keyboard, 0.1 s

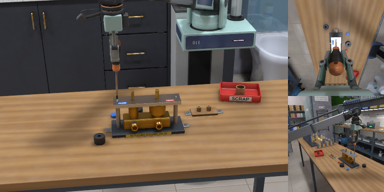R -103 524 1295, 0 100 0, -12 0 99, 30. Base. Camera 798, -1 46 89, 100 2 0

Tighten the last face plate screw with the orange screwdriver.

> f1 x9
